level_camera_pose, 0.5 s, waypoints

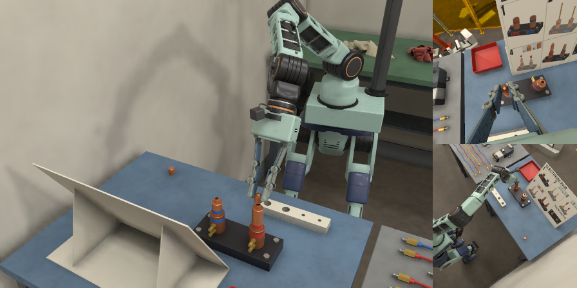R 84 580 734, -26 85 -47, -87 0 49, 19. Camera 772, -1 53 85, 100 3 0
R521645433474585453413500549019

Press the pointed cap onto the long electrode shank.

R521647434474585454412500548000
